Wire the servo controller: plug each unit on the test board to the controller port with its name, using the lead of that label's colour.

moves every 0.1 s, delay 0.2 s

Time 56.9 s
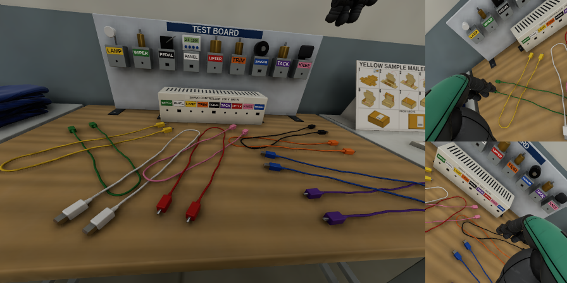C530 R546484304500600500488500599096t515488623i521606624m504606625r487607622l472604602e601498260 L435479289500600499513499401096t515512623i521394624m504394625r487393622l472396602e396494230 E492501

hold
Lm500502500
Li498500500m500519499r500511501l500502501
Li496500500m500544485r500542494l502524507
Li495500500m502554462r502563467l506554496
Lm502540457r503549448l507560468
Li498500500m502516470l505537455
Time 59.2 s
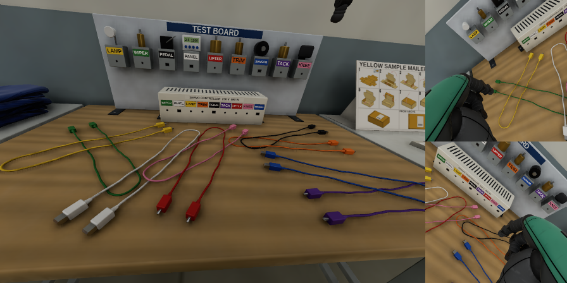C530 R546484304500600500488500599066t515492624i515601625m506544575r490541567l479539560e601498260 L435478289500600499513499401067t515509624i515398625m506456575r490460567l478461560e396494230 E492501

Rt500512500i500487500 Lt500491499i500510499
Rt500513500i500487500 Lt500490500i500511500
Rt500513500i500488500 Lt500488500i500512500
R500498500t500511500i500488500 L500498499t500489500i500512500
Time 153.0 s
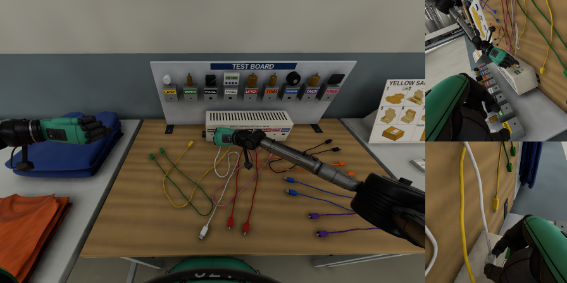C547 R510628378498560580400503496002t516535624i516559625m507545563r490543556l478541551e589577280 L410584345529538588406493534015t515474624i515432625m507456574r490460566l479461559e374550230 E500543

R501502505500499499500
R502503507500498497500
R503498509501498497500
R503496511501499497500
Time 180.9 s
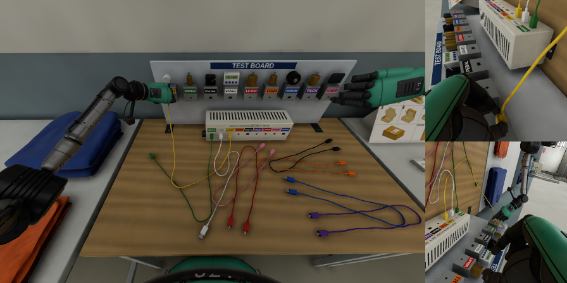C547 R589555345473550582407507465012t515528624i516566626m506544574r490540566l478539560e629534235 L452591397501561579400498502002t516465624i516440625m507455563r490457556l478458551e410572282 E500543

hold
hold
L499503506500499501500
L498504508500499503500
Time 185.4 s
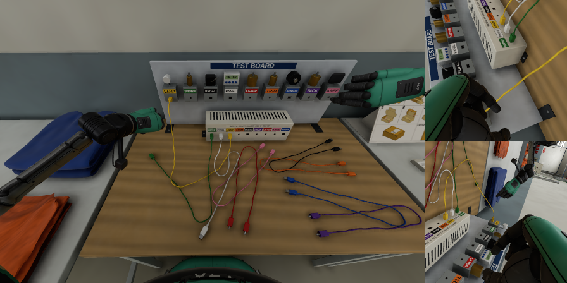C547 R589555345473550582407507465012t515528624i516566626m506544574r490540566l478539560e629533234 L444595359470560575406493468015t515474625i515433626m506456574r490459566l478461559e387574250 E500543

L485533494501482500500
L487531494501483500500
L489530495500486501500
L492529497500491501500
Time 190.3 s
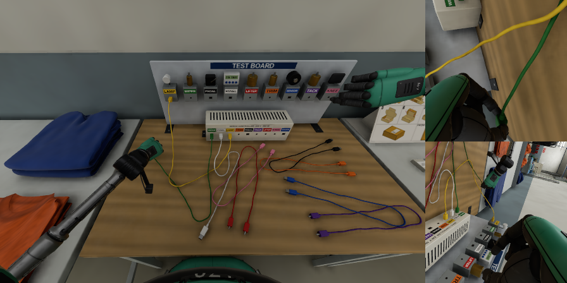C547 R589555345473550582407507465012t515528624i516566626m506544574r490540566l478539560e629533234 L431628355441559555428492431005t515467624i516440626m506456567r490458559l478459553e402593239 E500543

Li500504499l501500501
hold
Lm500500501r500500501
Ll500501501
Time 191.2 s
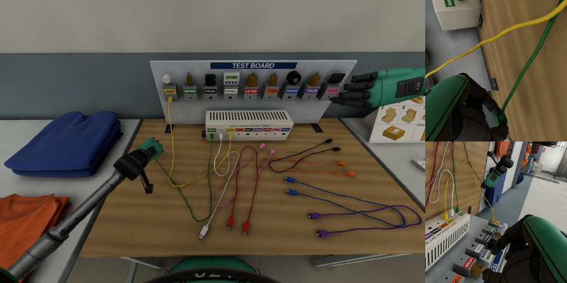C547 R589555345473550582407507465012t515528624i516566626m506544574r490540566l478539560e629533234 L431628355442559555427492432005t515467624i515440626m506456567r490459560l478460555e402593239 E500543

L523456507500513499500t502484495i503516494m500500497r500499497
L528457496500515499500t502481493i503519492m500500497l500499498
L532460486500515499500t503477491i504523490r500499498
L535462486500514499500t503474489i505526488r500499498l500499498
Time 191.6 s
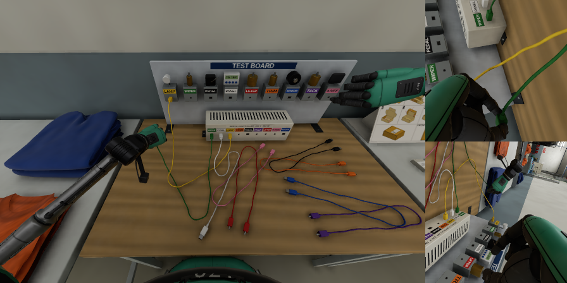C547 R589555345473550582407507465012t515528624i516566626m506544574r490540566l478539560e629533234 L441611358453560565416494445003t515466624i516441625m506456565r490458558l479459553e397587245 E500543

L538462493500514499500t504471487i506529486m500499499l500500499
L538462501500514499500t504468485i507532483
L537463508500515498500t504467484i507533482e512496531
L533467521500516498500
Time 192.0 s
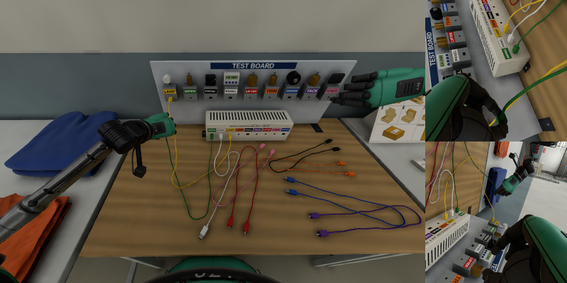C547 R589555345473550582407507465012t515528624i516566626m506544574r490540566l478539560e629534234 L454596354466560573408494462003t516466624i516441625m506455563r490457556l478458551e394581251 E500543

L527472533500516498500
L520477544500515499500
L514485549500514499500
L509499548501511498500
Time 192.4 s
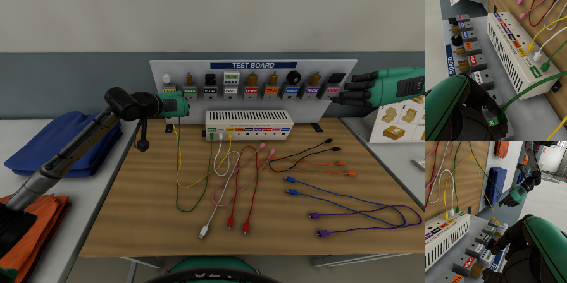C547 R589555345473550582407507465012t515528624i516566626m506544574r490540566l478539560e629533234 L471581365487561578401496487003t515465624i516441625m506455563r490457556l478458551e399578266 E500543

L506513543501507498500
L503523534
L500528526500501500500
L498525521
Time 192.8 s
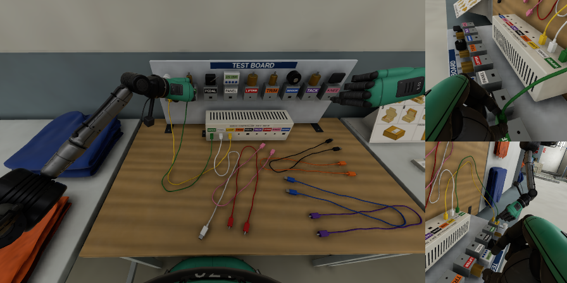C547 R589555345473550582407507465012t515528624i516566626m506544574r490540566l478539560e629533234 L475581383499561580400498501003t515465624i516441625m506455563r490457556l478458551e409573279 E500543

L499518516
L500510509
Lt503471486i506531484
Lt502478491i504523489m500500499r500499499l500500499
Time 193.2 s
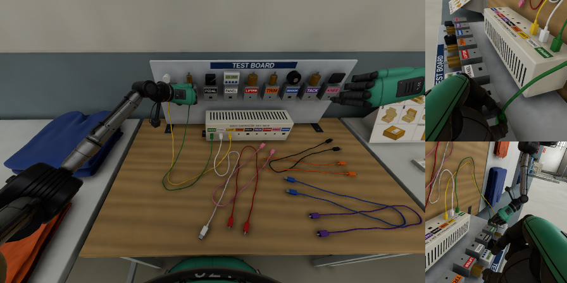C547 R589555345473550582407507465012t515528624i516566626m506544574r490540566l478539560e629533234 L475590392500561579400498502003t515465624i516441625m506455563r490457556l478458551e415574283 E500543

Lt502486495i503516494
hold
hold
Lr500501500
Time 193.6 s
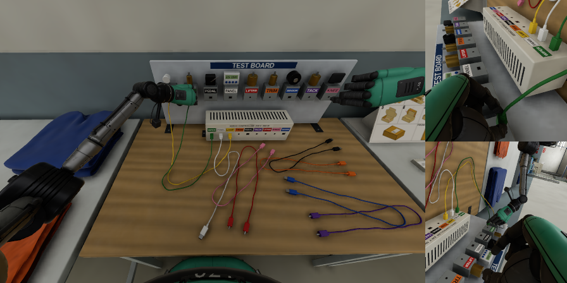C547 R589555345473550582407507465012t515528624i516566626m506544574r490540566l478539560e629533234 L475591393500561580400498502003t514466624i518441625m506455562r490456555l478458550e416574284 E500543

hold
hold
L499500501500499497500
L499500503500497494500
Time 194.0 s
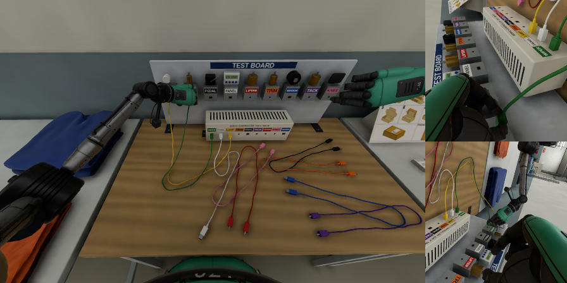C547 R589555345473550582407507465012t515528624i516566626m506544574r490540566l478539560e629533234 L475591393500561580400498501004t515466624i517441625m506455562r490457555l478458550e416574283 E500543

L499500503500497493500
L499499503501497494500t504485495m500500501l501500501
L499500505501498496500
L500500507
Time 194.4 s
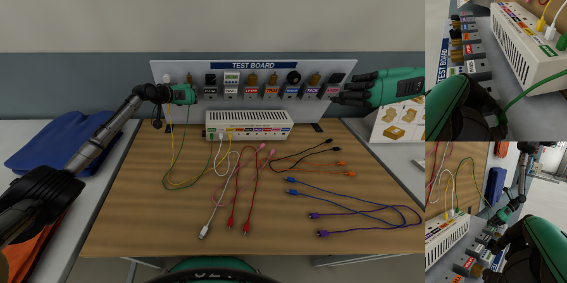C547 R589555345473550582407507465012t515528624i516566626m506544574r490540566l478539560e629533234 L475591394502560580400506498004t515466624i517441625m506455562r490457555l478458550e416575283 E500543

L500500507500501501500
L500499506
L499497504500501502500t502483494i502517493
L498496504t502479493i503521492
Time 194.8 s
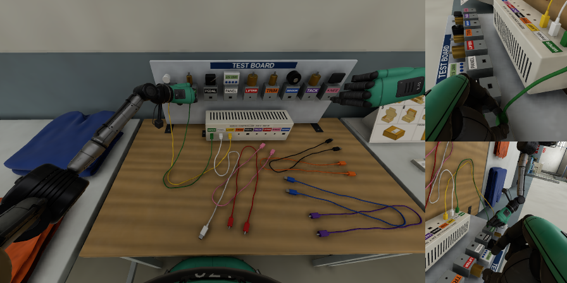C547 R589555345473550582407507465012t515528624i516566626m506544574r490540566l478539560e629533234 L475592397503560580400508498004t517466624i517441625m506455563r490457556l478458551e418575284 E500543

L498500504t502476491i503524490
L499504504500500501500t502473488i501528486
L500501503t504470487i500531483
L499496503t505468485i504534481
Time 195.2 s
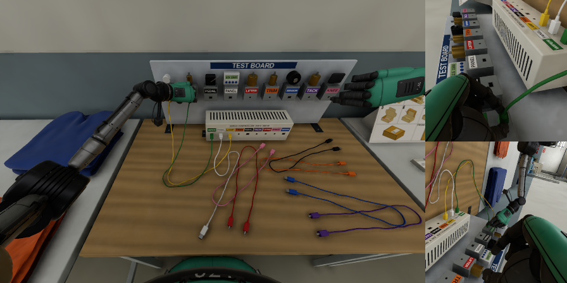C547 R589555345473550582407507465012t515528624i516566626m506544574r490540566l478539560e629533234 L474591398502560580400506498003t517465624i521441626m506455563r490457556l478458551e419574285 E500543

L498498504500500501500t505468484i505533481
Lt505467484i506532482
L497501503501500500500
hold
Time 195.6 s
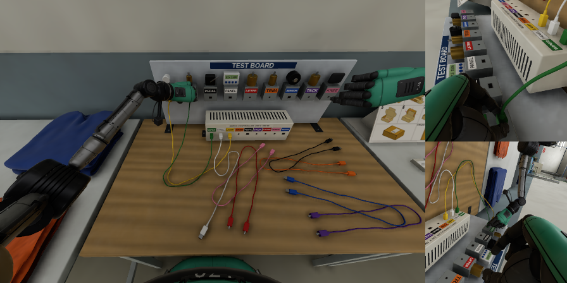C547 R589555345473550582407507465012t515528624i516566626m506544574r490540566l478539560e629533234 L475591398502561579400505499003t518466624i516442625m506455563r490457556l478458551e419574286 E500543

hold
hold
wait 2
L497502505500501506500
L497503507500502512500
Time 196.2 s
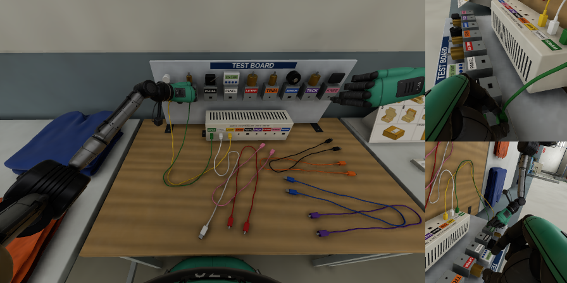C547 R589555345473550582407507465012t515528624i516566626m506544574r490540566l478539560e629533234 L475591398503560580400505500003t518466624i516442625m506455563r490457556l478458551e419574285 E500543

L496499508500502510500
L496496508500501505500t502467484
L496500508500500502500
L496503506
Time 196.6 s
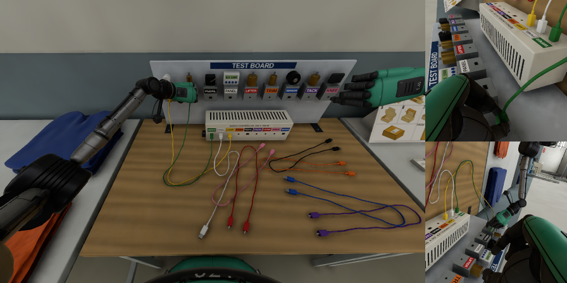C547 R589555345473550582407507465012t515528624i516566626m506544574r490540566l478539560e629534235 L474591399499560580400494503003t518466624i516442625m506455563r490457556l478458551e420571288 E500543

L496500505
L496498506
L496499506
L496500505t501468485i506533482
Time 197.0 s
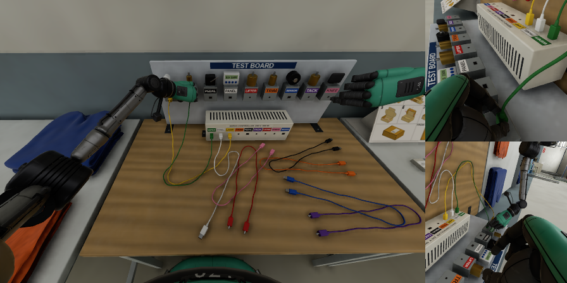C547 R589555345473550582407507465012t515528624i516566626m506544574r490540566l478539560e629534235 L475591399498561579400493503002t518465624i516441625m506455563r490457556l478458551e420570289 E500543

L496501505
hold
hold
L498500503t500483494i503518493
L499500500t501500500i500501500
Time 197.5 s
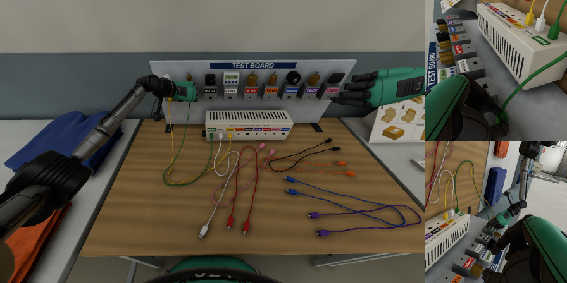C547 R589555345473550582407507465012t515528624i516566626m506544574r490540566l478539560e629534235 L475591399498561579400493503002t518465624i516441625m506455563r490457556l478458551e420570289 E500543

L499500500500500500500t500501500i499499500
Lt500501500i499499500
Lt500501500i500499500
L500499499t500502500i500498500
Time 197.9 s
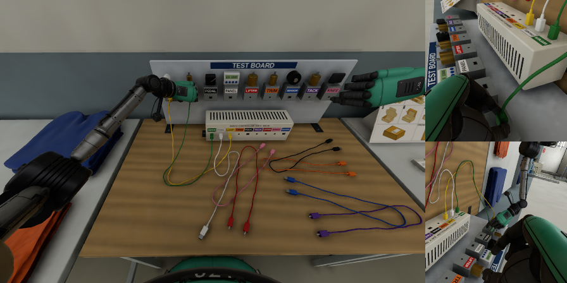C547 R589555345473550582407507465012t515528624i516566626m506544574r490540566l478539560e629533234 L475591399498561579400493503006t518467624i516439626m506455563r490457556l478458551e420570288 E500543

L500493494t499505500i500496499m500502503r500501504l500501503
L500487487t498504500i499496499m500501504
L500483481t498503500i499498500m500501507r500502506l501502506
L500484476t498501500m500500505r500501504
L500486468500499500500r500500504l500500503
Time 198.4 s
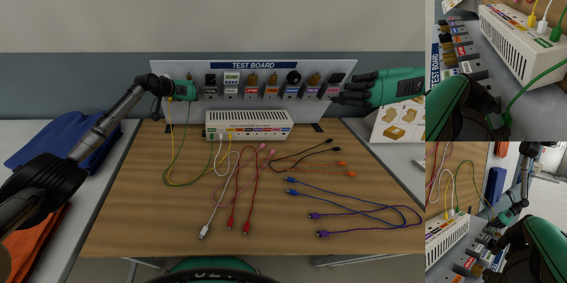C547 R589555345473550582407507465012t515528624i516566626m506544574r490540566l478539560e629533234 L475588396498561579400493503011t517471624i516435625m506456566r490458559l478459553e418571287 E500543

L500487461500498500500m500500502r500500502l500500502
L500488455500498499500m500500502r500500502l500500502
L500489452m500500502r500500502
L500490456500499500500m500500502r500500502
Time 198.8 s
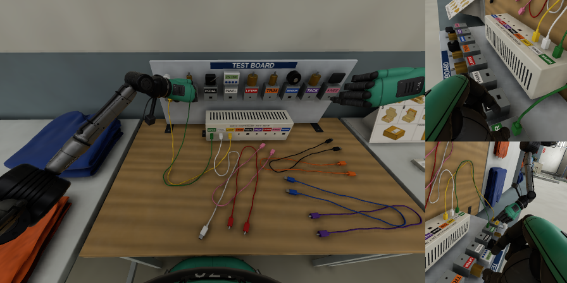C547 R589555345473550582407507465012t515528624i516566626m506544574r490540566l478539560e629533234 L475582383497560580400493502012t516472624i515434625m506456571r490459564l478460558e409573280 E500543

L500491465500498500500m500500502r500501501
L501495480500499500500
hold
hold
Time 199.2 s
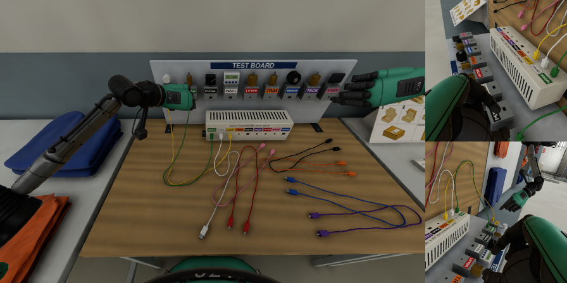C547 R589555345473550582407507465012t515528624i516566626m506544574r490540566l478539560e629533234 L475577364495560580400493499012t516472624i515434625m507457573r490459566l478461559e400574271 E500543

hold
hold
B500495500
B500487500
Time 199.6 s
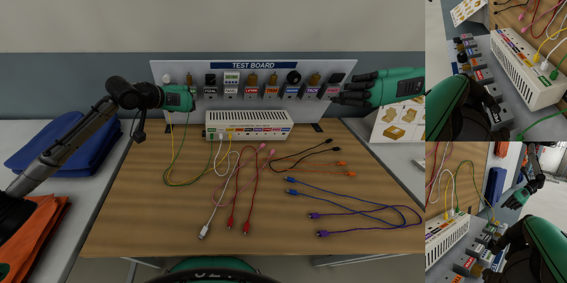C547 R589555345473550582407507465012t515528624i516566626m506544574r490540566l478539560e629533234 L475577363495560580400493499012t516472624i515434625m507457574r490460566l478461559e399574270 E500543

B500477500
B499469500
B499461500
B499455500
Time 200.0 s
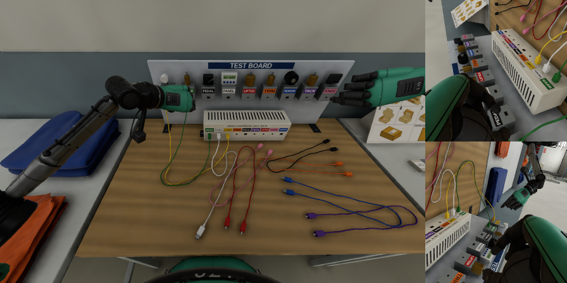C547 R589555345473550582407507465012t515528624i516566626m506544574r490540566l478539560e631533234 L475577363496560580400494499012t516472624i515434625m507457574r490460566l478461559e401574270 E500543

B499451499
B498448499
B499447500
B499448500
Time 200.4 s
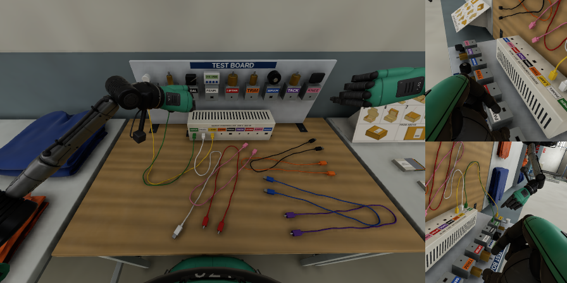C547 R589555345473550582407507465012t515528624i516566626m506544574r490540566l478539560e629533234 L475577363495560580400493499012t516472624i515434625m507457574r490460566l478461559e400574271 E500543

B499451500
B499456500
B499462500
B499469500
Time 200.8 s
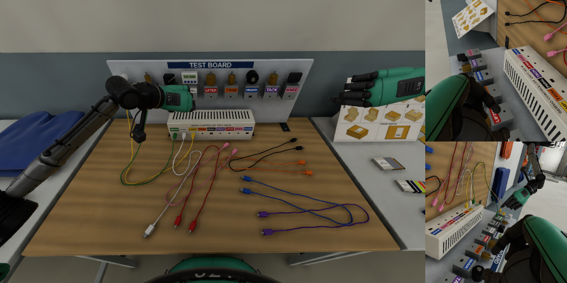C547 R589555345473550582407507465012t515528624i516566626m506544574r490540566l478539560e629533234 L475577363495560580400493499012t516472624i515434625m507457574r490460566l478461559e399574270 E500543

B499477500
B500486500
hold
hold
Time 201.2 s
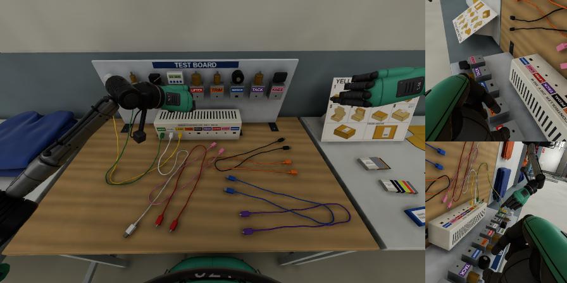C547 R589555345473550582407507465012t515528624i516566626m506544574r490540566l478539560e628533234 L475577363495560580400493499012t516472624i515434625m507457574r490460566l478461559e399574271 E500543

hold
hold
hold
hold
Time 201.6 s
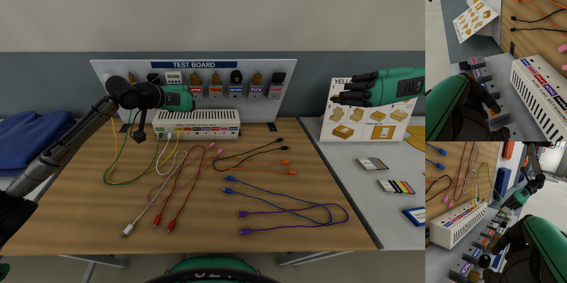C547 R589555345473550582407507465012t515528624i516566626m506544574r490540566l478539560e629533234 L475577363495560580400493499012t516472624i515434625m507457574r490460566l478461559e400574270 E500543

hold
hold
hold
hold
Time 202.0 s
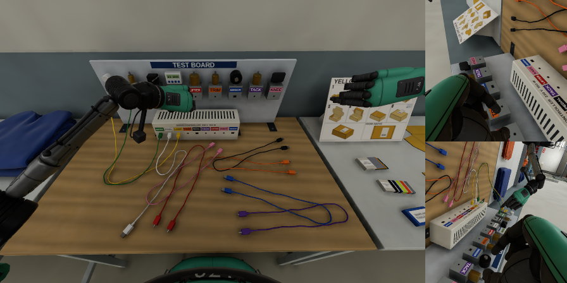C547 R589555345473550582407507465012t515528624i516566626m506544574r490540566l478539560e629533234 L475577363495560580400493499012t516472624i515434625m507457574r490460566l478461559e399574271 E500543

R488509502499504500500t500498500i500502500 L486501496502502500500
R474519504499509500500 L470502491503505500500
R462525506498512501500i499502500 L457504488504507499500
R456529506498514501500 L450504486505507499500
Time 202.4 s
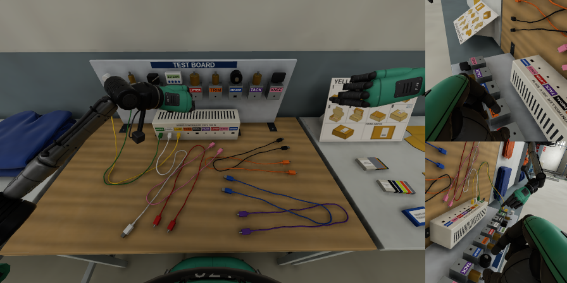C547 R589555345474550582406507466012t515528624i516566626m506544574r490540566l478539560e629534234 L475577363496560580400493500012t516472624i515434625m507457574r490460566l478461559e398574269 E500543

R454532507498515500500 L448504486506507499500
R457532507498515500500 L450504487505508499500
R463526506498513501500 L457503489504507499500
R469521505499510501500 L465502491504505500500
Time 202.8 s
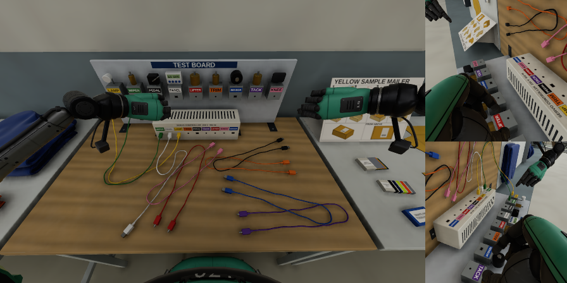C547 R571569349491553584401506486015t515526624i515568626m506544574r490540566l478539560e629534236 L454578356506553585401494510012t516472624i515434625m507457574r490460566l478461559e383565252 E500543

R472519505499509501500 L469503492504504500500
R472519505499509500500 L469503492503504500500
R472519505499510500500 L468503491503505500500
R472518505500510500500 L467502491503505500500
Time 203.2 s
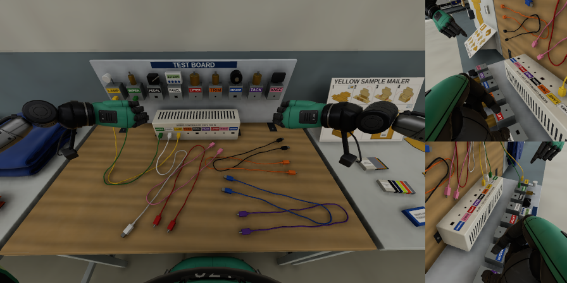C547 R557579351504555583400504502015t515526624i515568626m506544575r490540566l478539560e628537245 L438579352514547587402494519012t516472624i515434625m507457574r490460566l478461559e377558239 E500543

R469521506499511501500 L464503491504505499500
R462526508498513501500 L459504489504506499500
R457529509498515500500 L459504489504506499500
R455530509498516500500 L465504491503505500500
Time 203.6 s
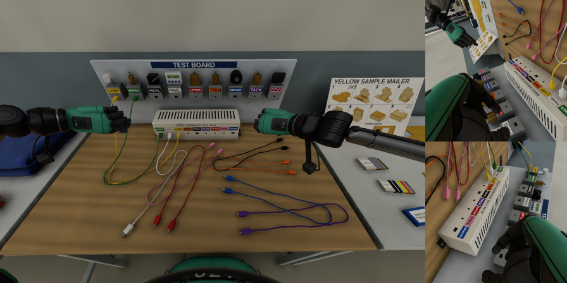C547 R544588353516557581401504516015t515526624i515568626m506544575r490540566l478539560e623544258 L423580348521542588404494526012t516472624i515434625m507457574r490460566l478461559e377561232 E500543

R455531509498515500500 L476503494502504500500e501503498
R455532509498515499500
R456531509498515499500
R457530509498515499500 L500500500
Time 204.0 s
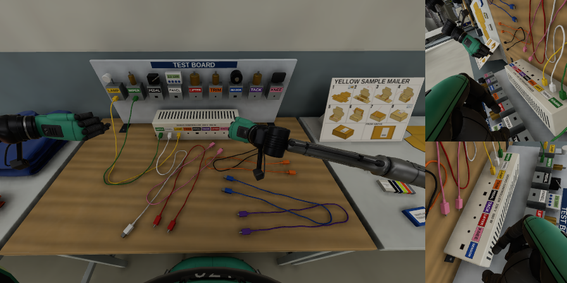C547 R528600356530560574406504535015t515526624i515568626m506544575r490540566l478539560e608560276 L410581344527538589406493532012t516472624i515434625m507457574r490460566l478461559e379566229 E500543

R464531507498512499500
R476532504499508500500
R488531502499504500500
R497530500
